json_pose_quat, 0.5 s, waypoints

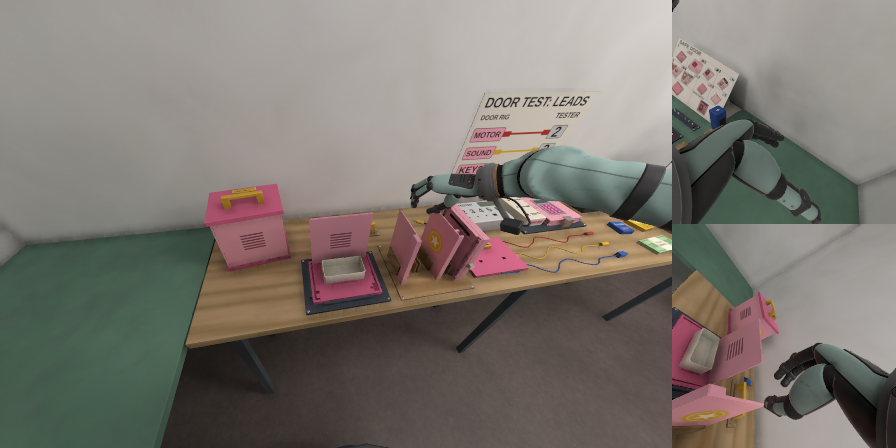R 522 -280 238, 40 12 -91, 49 81 33, 22, tips 13 22 105, 20 57 105, 6 57 105. L 363 440 411, 73 47 -50, 66 -67 33, 81, tips 13 10 103, 18 -89 104, 3 -89 105. Base. Head -10 32. Camera 171 -16 528, 73 -15 -66, -17 -98 3
{"right": {"position": [0.522, -0.280, 0.238], "rotation": [0.180, 0.287, 0.933, 0.120], "gripper": 0.022, "thumb": [0.013, 0.022, 0.105], "index": [0.020, 0.057, 0.105], "middle": [0.006, 0.057, 0.105]}, "left": {"position": [0.363, 0.440, 0.411], "rotation": [0.044, -0.767, -0.403, -0.497], "gripper": 0.081, "thumb": [0.013, 0.010, 0.103], "index": [0.018, -0.089, 0.104], "middle": [0.003, -0.089, 0.105]}, "base": [0.000, 0.000, 0.000], "head": [-0.174, 0.557]}

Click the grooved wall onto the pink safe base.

{"right": {"position": [0.530, -0.353, 0.281], "rotation": [0.349, 0.050, 0.935, 0.025], "thumb": [0.013, 0.021, 0.104]}}
